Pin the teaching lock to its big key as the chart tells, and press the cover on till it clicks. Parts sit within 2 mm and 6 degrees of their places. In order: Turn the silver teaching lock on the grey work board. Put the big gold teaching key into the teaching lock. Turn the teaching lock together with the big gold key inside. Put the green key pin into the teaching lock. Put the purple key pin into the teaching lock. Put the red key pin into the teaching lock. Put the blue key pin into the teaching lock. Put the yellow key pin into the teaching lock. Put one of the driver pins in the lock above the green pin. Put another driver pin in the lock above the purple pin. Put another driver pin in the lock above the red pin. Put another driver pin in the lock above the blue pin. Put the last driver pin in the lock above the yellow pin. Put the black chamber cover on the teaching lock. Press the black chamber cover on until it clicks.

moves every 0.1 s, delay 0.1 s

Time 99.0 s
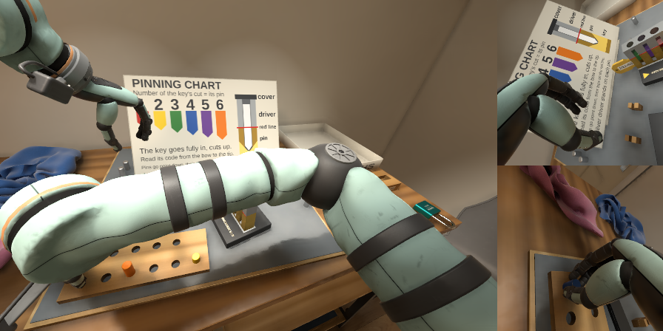C534 R440583287500600500410500545008t514528604i518549605m504548605e531538303 L451543328495600505453502412036t513485605i518436605m503436606e397532257 E484517

Rt499506499m500496499
R502497499t499506500
R502489499t499507501i500497500m499496500
R504481501
R513479506
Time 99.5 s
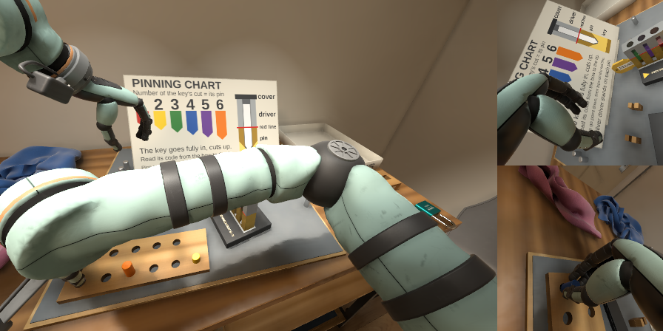C534 R441579287500600500410500545008t513528606i517549606m503548606e532535302 L451543328495600505453502412036t513485605i518436605m503436606e397532257 E484517

R523480512t499501498i500500499m501500499
R534481519t499499496i501502499m502501497
R542481524t498495495i501504499m502501497e543499509
R546481526t499499494i501502499m501500497e547502507
R546482526t500501497i500499500m500498499
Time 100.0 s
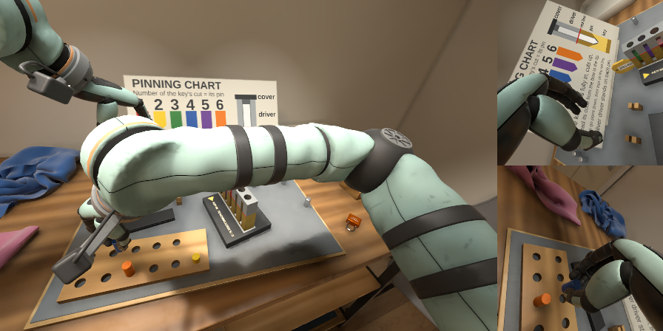C534 R459569299499600500410499545012t511525601i518551605m505549603e553532306 L451544328495600505453502412036t513485605i518436605m503436606e397532257 E484517

R546482525t500503501m499499501
R544482524t500502504m499499502
R528488515
R510495505
Rt500501501
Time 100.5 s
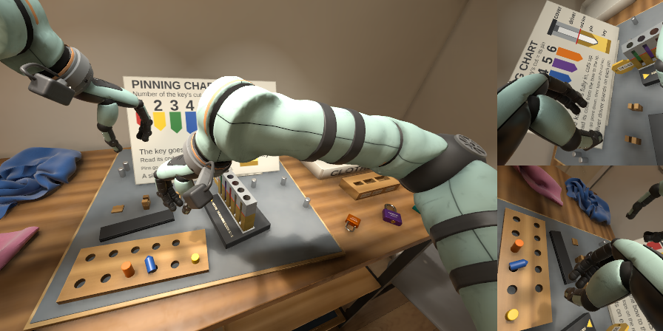C534 R476563309499600500410499544008t511528604i518550605m504548605e570532305 L451544328494600505453502412036t513485605i518436605m503436606e396532257 E484517

R499499499
hold
hold
hold
Rt500494501i499508502m500497497
Rt500481502i498521503m501489485
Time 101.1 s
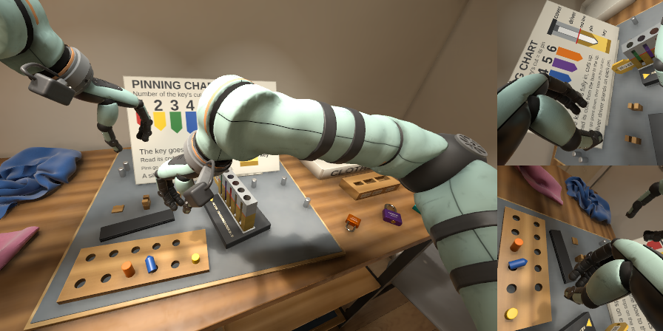C534 R476563309500600500410500545008t511528604i518550605m504547605e570532305 L451544328495600505453502412036t513485605i518436605m503436606e396532257 E484517

Rt501469500i497532500m501487469
Rt502468498i496530497m502494466
Rt501478497i496519496m501501475
Rm500502488
hold
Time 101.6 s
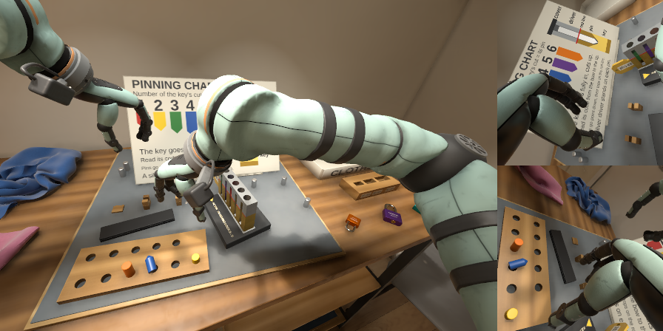C534 R476563309500600500410500544058t513492604i513588604m505536565e570532305 L451544328495600505453502412036t513485605i518436605m503436606e396532257 E484517

hold
R500499498502498500500t500503501i500497501
R499501496504495501500t500509501i500491501
R498502494506492501500t500511501i500489501
R497503493508490501500t500512500i500488500
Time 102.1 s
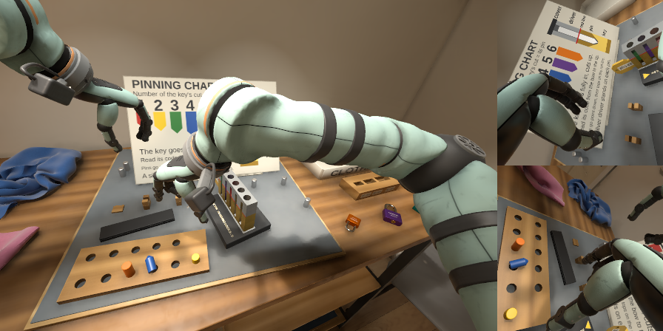C534 R476563308499600504408498540050t513496605i513582605m505536562e570533306 L451544328495600505453502412036t513485605i518436605m503436606e396532257 E484517

R497504492509489501500t500510500i500488500
R497504492510488501500t500511500i500487500
R497504492510488501500t500512500i500487500
R496504491510488501500t500510500i500489500
R497504492510488501500t500509500i500495500
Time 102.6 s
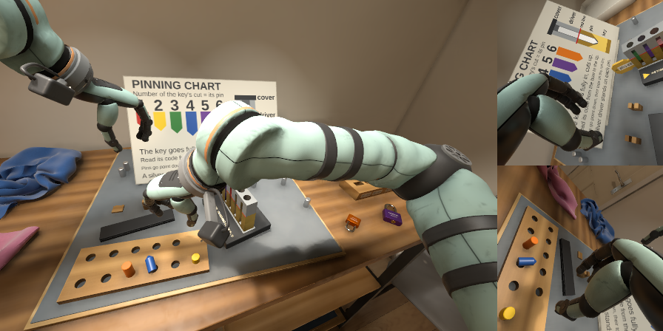C534 R474566305495597522402491517024t513513605i513562605m505536562e570538307 L451544328495600505453502412036t513485605i518436605m503436606e396532257 E484517

R497504492510488501500t500500499i500496500
R497505492510488501500t501513497i502484496m500500498
R497505492510488501500t500503500i500499500m500501500
R497505492510488501500t501512498i501491498m500500499
R497504492510488501500t500497501i499507502m500500501
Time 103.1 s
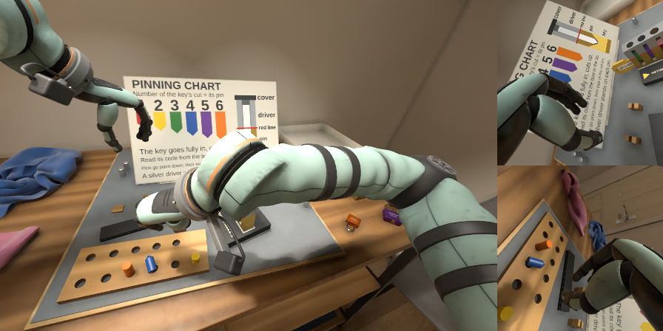C534 R471569301486591538401488492008t513523604i513552604m505537562e570544308 L451544328495600505453502412036t513485605i518436605m503436606e396532258 E484517

R497504492510488501500
R497505492510488501500t499495501
R497505492510488501500
R497505492510488501500
R497505492510488501500
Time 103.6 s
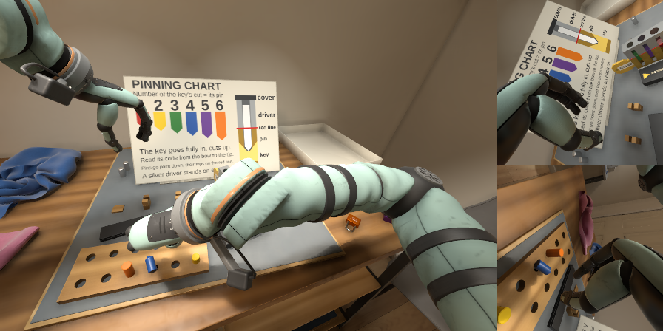C534 R469572298474582551406490467013t513522604i513557606m505536562e570549308 L451544328495600505453502412036t513485605i518436605m503436606e396532258 E484517

R497505492510488501500
R497504493510488500500
R498504494509489500500
R498505494508490501500
R498506495506492501500
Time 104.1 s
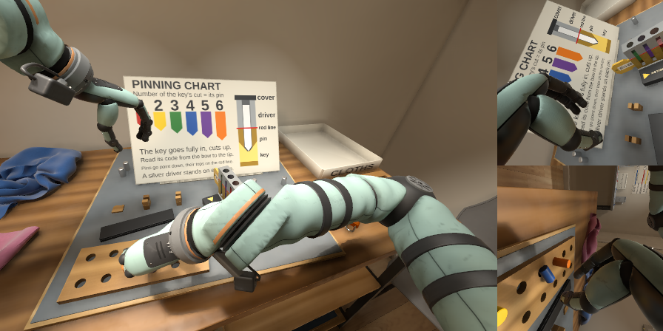C534 R467575295461572558416498446013t513521604i513557606m505536562e570554308 L451544328495600505453502412036t513485605i518436605m503436606e396532258 E484517

R499508496504495501500
R500510497
R501506498
R501501499
hold
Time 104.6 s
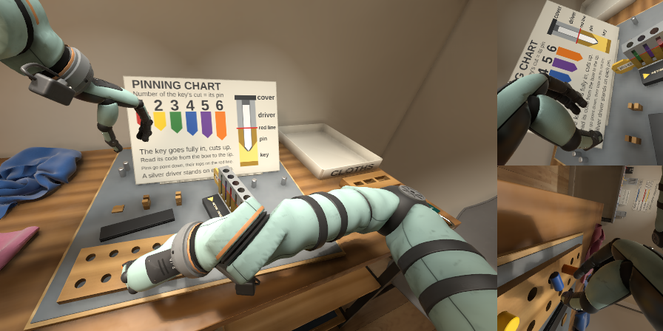C534 R466580294456568558420500440013t513521604i513557606m505536562e571558307 L451544328495600505453502412036t513485605i518436605m503436606e396532257 E484517

hold
hold
R500498499
R499498499
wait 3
R501501499500497499500
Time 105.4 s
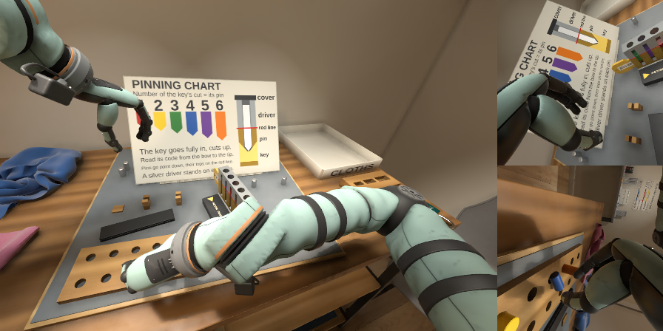C534 R466580294456568558420500440013t513521604i513557606m505536562e570558308 L451544328495600505453502412036t513485605i518436605m503436606e396532258 E484517

R501503500499494498500
R502506501498490498500
R503509502498487497500
R503508501498489498500
R502504500498493499500
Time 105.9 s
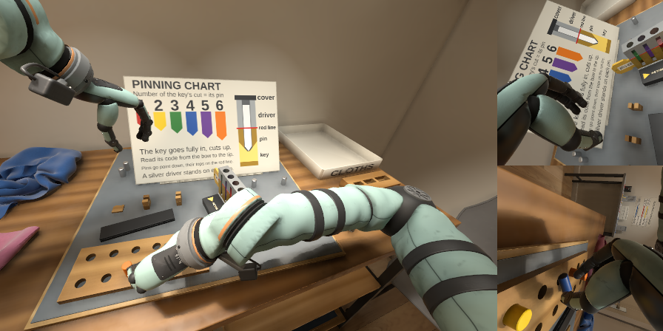C534 R467584294450572549431501428013t513521604i513557606m505536562e574557307 L451544328495600505453502412036t513485605i518436605m503436606e396532258 E484517

R501501500499496499500
hold
hold
Rt500503500i500496500
Rt500505500i500494500
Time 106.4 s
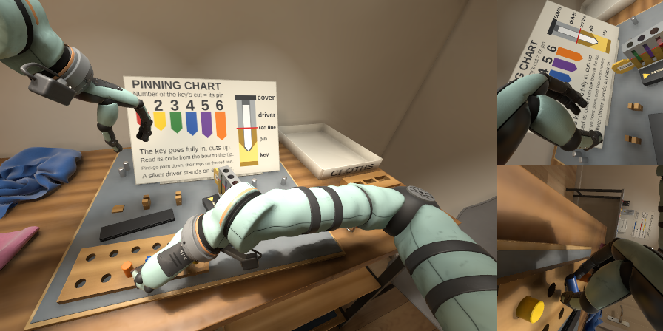C534 R467585294448573545435500424012t513522604i513557606m505536562e574557307 L451544328495600505453502412036t513485605i518436605m503436606e396532257 E484517

Rt500505500i500493500
Rt500504500i501493500
Rt500504500i500498499
Rt500504500
Rt500501500i500498499
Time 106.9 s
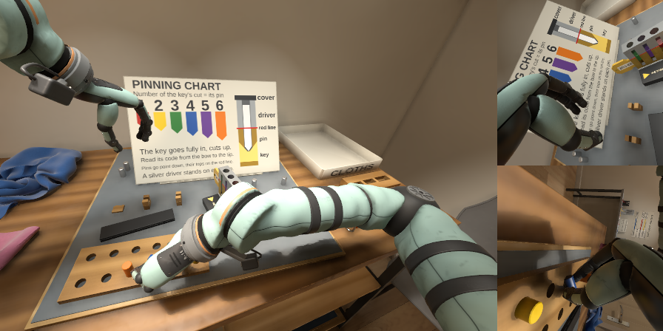C534 R467585295448573545435500424004t513528605i513552606m505536562e574557307 L451544328495600505453502412036t513485605i518436605m503436606e397532258 E484517

Rt500503499i501491498
Rt500507498i502487497m500500497
hold
Rm500500497
Rm500500497
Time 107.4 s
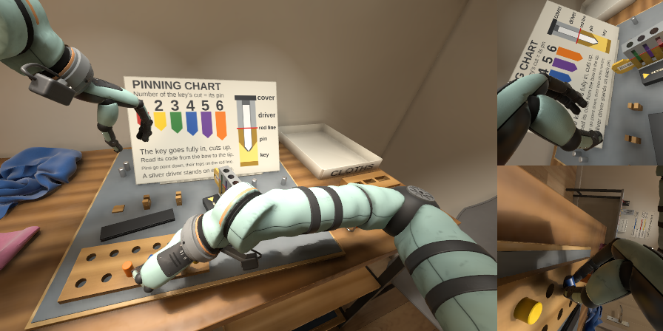C534 R467584294448573545435500424002t513529604i513550606m505537558e574557307 L451544329495600505453502412036t513485605i518436605m503436606e397532258 E484517

hold
Rm500500497
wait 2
R501497500m500500498
R501494500
R501490499
R500486499t501503498i501495498m500501499
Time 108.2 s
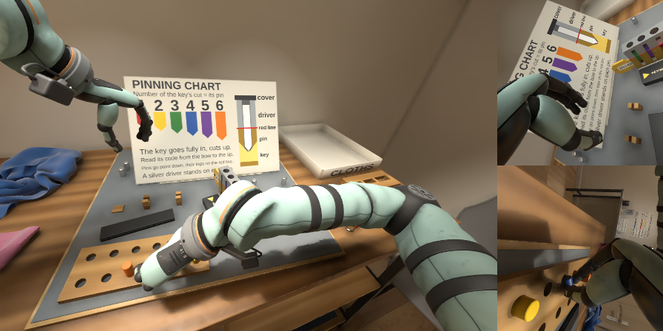C534 R467583295448573545434500424000t513532604i514545605m505537554e574555307 L451544329495600505453502412036t513485605i518436605m503436606e396532258 E484517

R500481499t501503499i501496499
R500479498
R500483498t500497502i499503502m500499509
R500491499t500501501i500500501
Rt500503501
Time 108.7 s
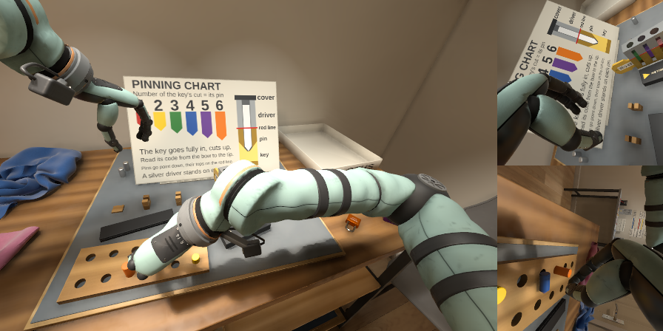C534 R467574294448573545435501424000t513531604i514544605m506536558e573550307 L451544328495600505453502412036t513485605i518436605m503436606e396532258 E484517

Rt500505500i500498500
Rt500497500i499506500
R501499499500502500500t500490500i499511500
R500501499500504500500t500487500i499516500
R500502498500507500500i499511499
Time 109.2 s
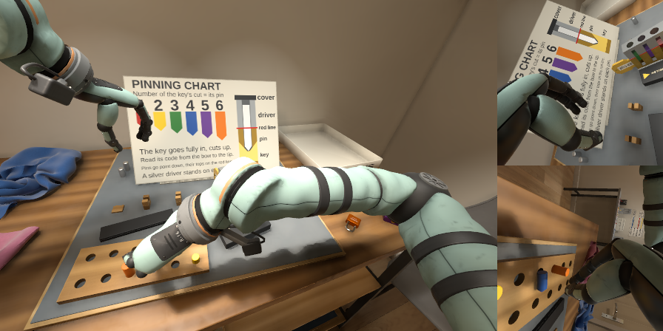C534 R467575295449573546433500426003t513528605i513549606m505536563e573550307 L451544328495600505453502412036t513485605i518436605m503436606e396532257 E484517

R500503498500509500500
R500504499500509500500
R501504499500509500500
R501503499500510500500
R500503499500510500500
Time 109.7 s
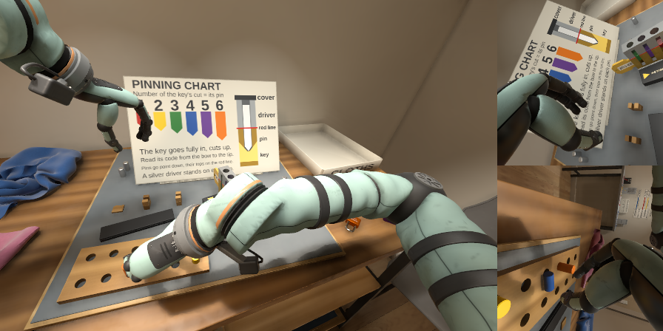C534 R467577295458573554421500438015t513520605i513558606m505536563e571550308 L451544328495600505453502412036t513485605i518436605m503436606e396532258 E484517

R500504499500509500500
R500504499500509500500
R500504499500510500500
R500503499500509500500
R500501499500506500500
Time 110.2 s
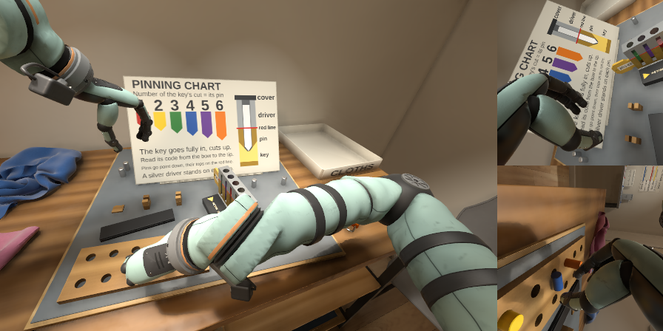C534 R467580295469573560411500454015t513520605i513558606m505536563e567552308 L451544328495600505453502412036t513485605i518436605m503436606e396532258 E484517

R501500499500504500500
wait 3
R500499499
hold
R501500498
hold
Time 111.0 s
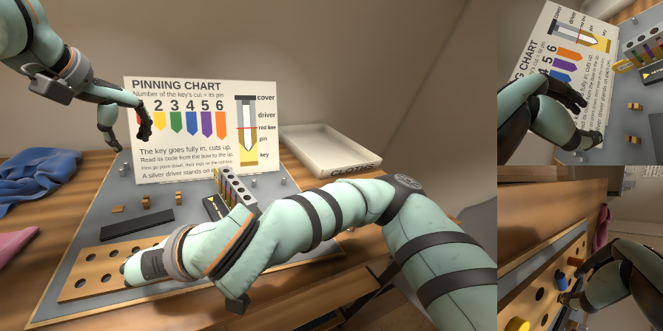C534 R467581295472573562409500458015t513520605i513558606m505536563e566552308 L451544328495600505453502412036t513485605i518436605m503436606e396532258 E484517

R500499499
hold
hold
R501500499
R501502499
R501506498
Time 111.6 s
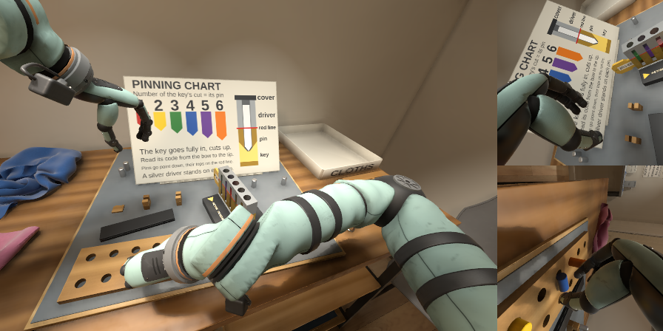C534 R467582295472573562409500458015t513520605i513558606m505536563e567553308 L451544328495600505453502412036t513485605i518436605m503436606e396532258 E484517

R500508498501499500500
R500506499
R501503499
hold
hold
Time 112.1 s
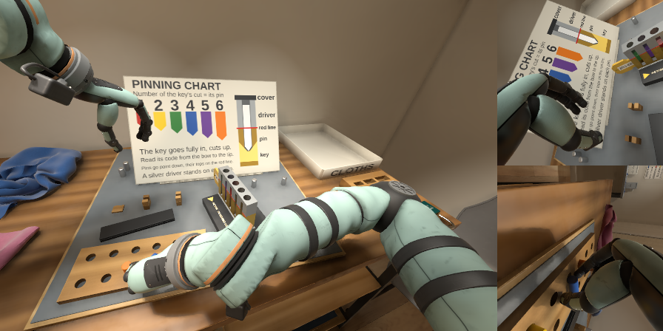C534 R467585295471573562410500457015t512520605i513558606m505536563e567556308 L451544328495600505453502412036t513485605i518436605m503436606e396532258 E484517

R500499499t500504500i500496500
Rt500506500i500494500
Rt500507500i500494500
Rt501506500i501493500
Rt501506500i501492500
Rt500506499i501491499
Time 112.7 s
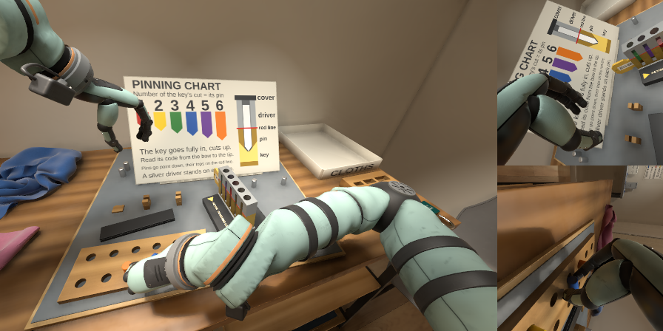C534 R467585295471573562410500457005t512527605i513554606m505536563e567556308 L451544329495600505453502412036t513485605i518436605m503436606e397532258 E484517

Rt500504500i501491499
Rt500505498i501491497m500500499
Rt501509497i502487496m500500497
hold
Ri502488496m500500497
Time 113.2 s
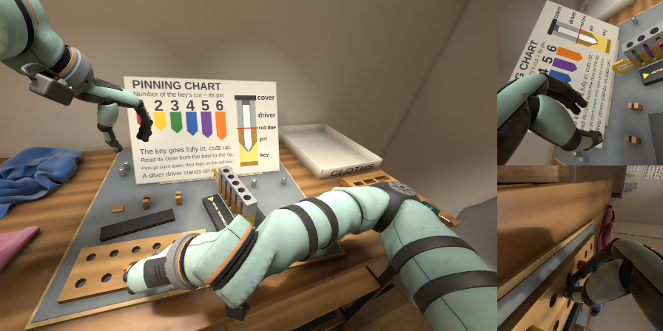C534 R467585295471573562410500457002t513529605i513551607m506537561e567556308 L451544329495600505453502412036t513485605i518436605m503436606e397532258 E484517

Rm500500497
hold
hold
R501497499m500500497
R501494499
R501489499t501508498i502490497
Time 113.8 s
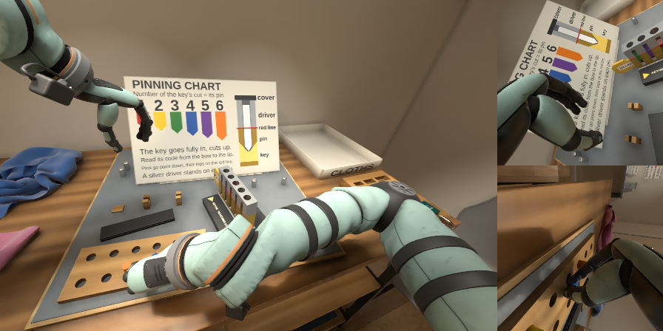C534 R467585295471573562410500457002t513529605i513550606m506537556e567555308 L451544328495600505453502412036t513485605i518436605m503436606e397532258 E484517

R501485499499500500500t501505498i501493498m500501498
R503484501496502501500i501494498m500501500
R506485504493504501500t501506498m500500501
R509486508489505502500m500499502
R511488510486507502500
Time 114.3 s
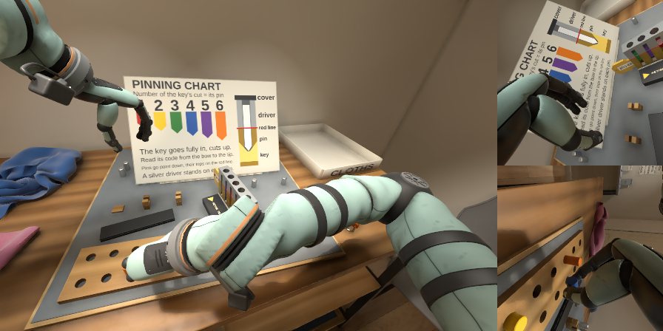C534 R469578296473578557408496461003t513528605i513550606m506537555e571550308 L451544328495600505453502412036t513485605i518436605m503436606e397532258 E484517

R512489511485508502500
R512490510484508502500
R513489511484508502500
R513489511484508502500
R512490511484508502500
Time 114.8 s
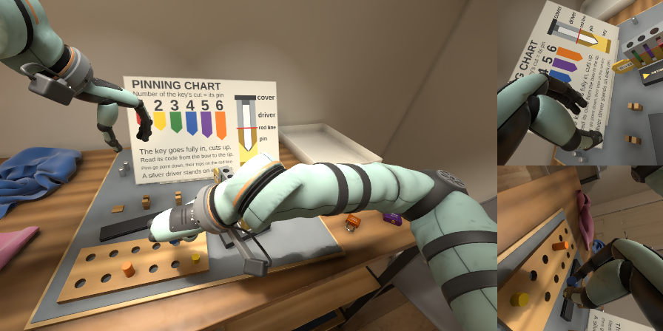C534 R476573302476591535404483479003t513528605i513550606m506537556e580546305 L451544328495600505453502412036t513485605i518436605m503436606e396532257 E484517

R512491511484508502500
R513490511484508502500
R513490511484508502500
R512490511484508502500
R512490510485507502500
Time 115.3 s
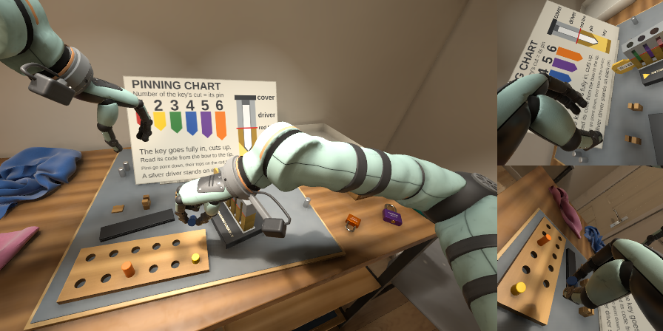C534 R483568308476597509403475501003t513528605i513550606m506537556e588545302 L451544328495600505453502412036t513485605i518436605m503436606e396532257 E484517

R513490510485507502500
R513491511484508502500
R512491511484508502500
R512491511484508502500
R513491511484508502500
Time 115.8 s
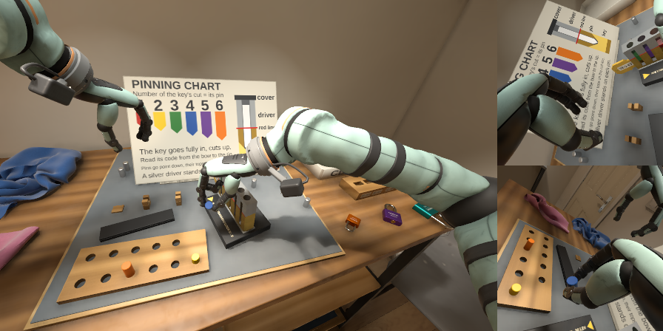C534 R489563314471594483406475523003t513528605i513550606m506537556e594545300 L451544328495600505453502412036t513485605i518436605m503436606e396532257 E484517

R513491511485508502500
R513491510485508502500
R513491510484508502500
R513491510484508502500
R512491510484508502500
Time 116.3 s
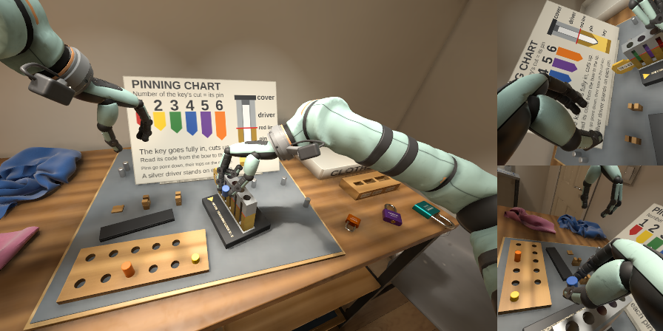C534 R497559320463584460412482544003t513528605i513550606m506537556e598545297 L451544328495600505453502412036t513485605i518436605m503436606e396532257 E484517

R512491510484508502500
R512492509485507502500
R510496507488506501500
R507501505492504501500
R503504502496502500500
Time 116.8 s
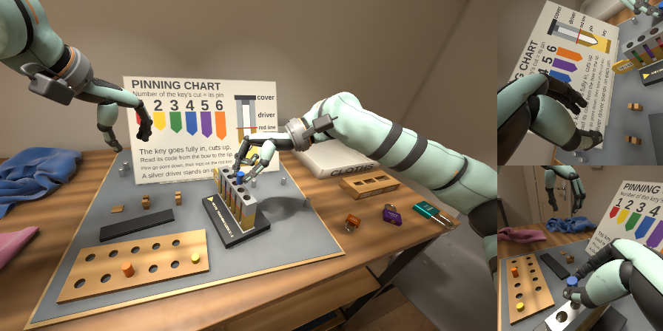C534 R502555324454570445419493559003t513528605i513550606m506537556e601545295 L451544328494600505453502412036t513485605i518436605m503436606e396532257 E484517

R501506499
R500504499500500500500
hold
hold
hold
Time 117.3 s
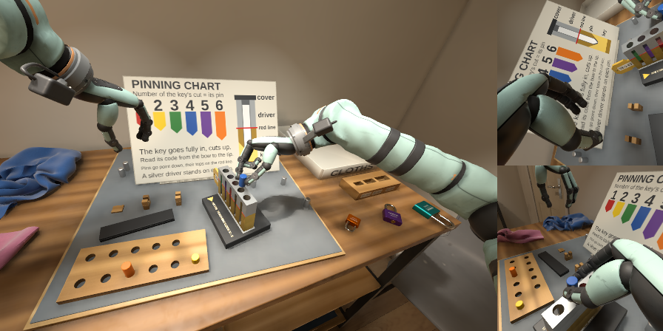C534 R503558325453568444420494560003t513528605i513550606m506537556e601546295 L451544328494600505453502412036t513485605i518436605m503436606e396532257 E484517

hold
hold
R499498498
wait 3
R500501498500500499500
R499504498501500497500
R499505498
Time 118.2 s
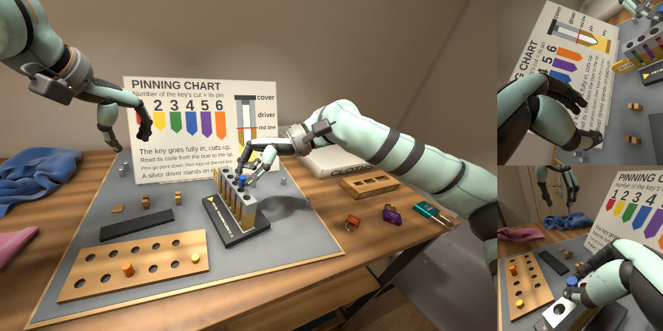C534 R503559325455570444420496560003t513528605i513550606m506537556e601546295 L451544328494600505453502412036t513485605i518436605m503436606e396532257 E484517

R499506499
R500505499
R500504499
hold
hold
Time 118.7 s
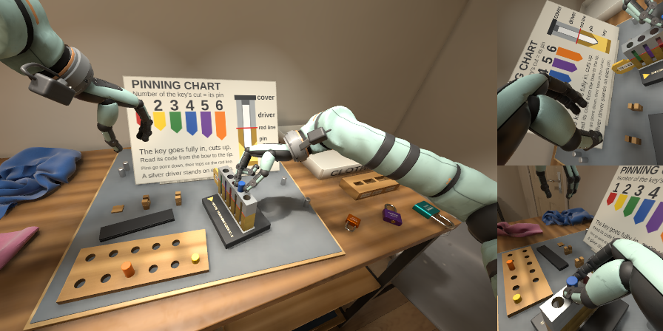C534 R503562325455570444420496560003t513528605i513550606m506537556e601547295 L451544328494600505453502412036t513485605i518436605m503436606e396532257 E484517

hold
Rt501504499i500497499
Rt499500500i500499500
Rt500499500i500501500
Rt500498500i500501500
Rt500498500i500502500
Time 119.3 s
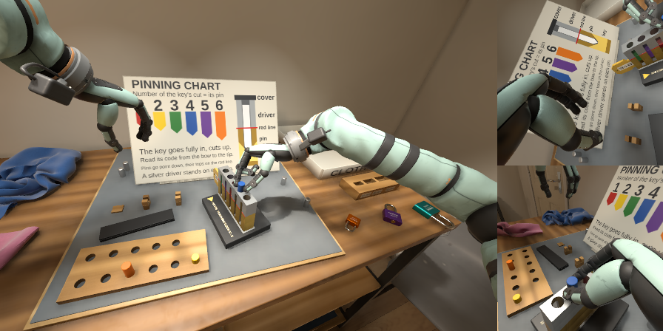C534 R503562325455570444420496560005t513526605i513551606m506537556e601547295 L451544328494600505453502412036t513485605i518436605m503436606e396532257 E484517

Rt500497500i500503500
Rt500492500i500509500m500500502
Rt500494500i500508499m500500504
Ri500505499m500500504
Rm500500504
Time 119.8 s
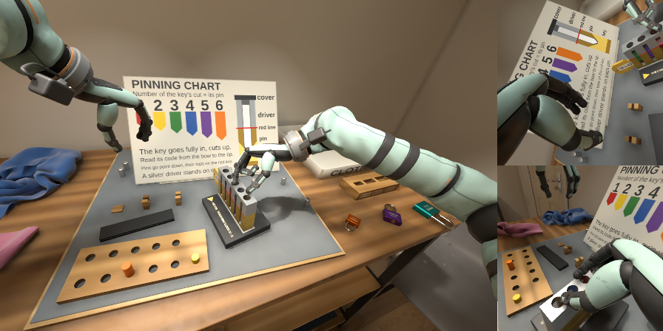C534 R503562325455570444420496560016t513519605i513559606m506536559e601547295 L451544328494600505453502412036t513485605i518436605m503436606e396532257 E484517

hold
hold
R500497499
R500495499
R500489498
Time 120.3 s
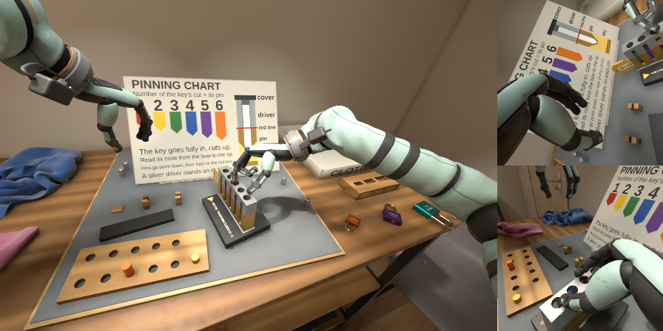C534 R503561325455570444420496560017t512519605i513560605m506536562e601547295 L451544328494600505453502412036t513485605i518436605m503436606e396532257 E484517

R500480498
R500480499
hold
R499497498
hold
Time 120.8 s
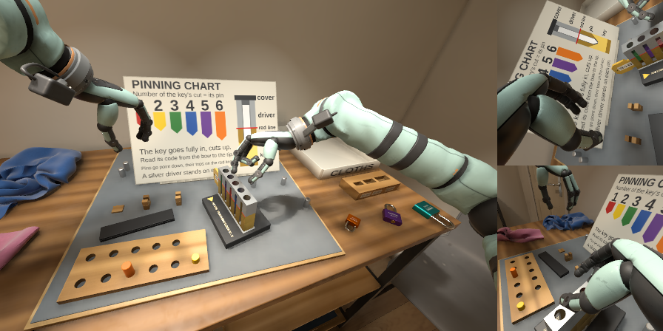C534 R502555325455570444420496560017t512519605i513560605m506536562e600544296 L451544328494600505453502412036t513485605i518436605m503436606e396532257 E484517

hold
Rt500499500i500501501m500500501
Rt500493501i500508502m499501510
Rt500483501i502518501m498508527
Rt500476499i504522499m498532539
Rt500478497i504520497m499550530
Rm500537515
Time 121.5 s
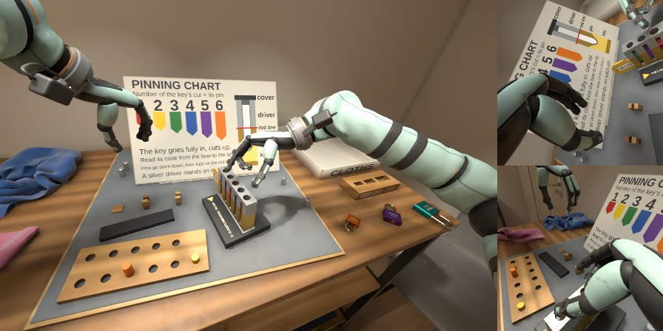C534 R502555325455570444420496560056t512500605i516581606m503554599e600544296 L451544328494600505453502412036t513485605i518436605m503436606e396532257 E484517

Rm500522501
Rm500511500
hold
Rm500503500
hold
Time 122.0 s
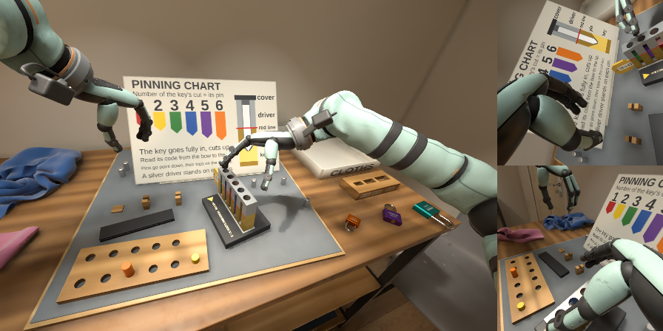C534 R502555325455570444420496560081t512490603i517589604m503589605e600544296 L451544328494600505453502412036t513485605i518436605m503436606e396532257 E484517

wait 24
R497498495502500498500t500511502i500496501m500495500e499495500
R494498491504500496500t500517502i500490501m500490500
R492498487506500495500t500516501i500487501m500488500
R489500485508500494500t500512500i500488500m500488500
R488502484509500493500t500511500i501489500m500488500
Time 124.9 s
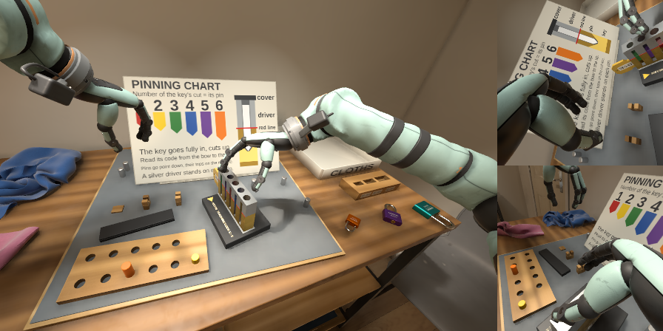C534 R500556321460576449420497559059t512506605i517577606m503578605e599540296 L451544328494600505453502412036t513485605i518436605m503436606e396532257 E484517

R488504482510500493500t500512500i500489500m500488500
R488508482510500492500t500505500i500489500m500488500
R488510483510500492500t500503500i500495500m500495500
R488512484511499492500t500503500i500495500m500495500
R488513483511499491500t501508498i500494499m500497499
